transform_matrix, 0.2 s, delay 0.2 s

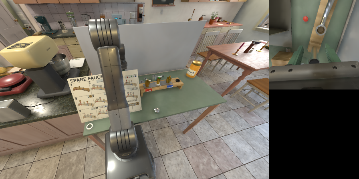R 611 -77 163, -1 0 -100, 98 22 -1, 56. Base. Head -14 46. Camera -90 -19 662, 68 -16 -72, -24 -97 0
matrix: -0.222 0.975 -0.005 0.611 0.975 0.222 -0.004 -0.077 -0.003 -0.006 -1.000 0.163; gripper: 0.056
base: 0.000 0.000 0.000
head: -0.239 0.798

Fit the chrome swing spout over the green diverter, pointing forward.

matrix: 0.107 0.994 0.001 0.630 0.994 -0.107 -0.003 -0.046 -0.003 0.001 -1.000 0.103
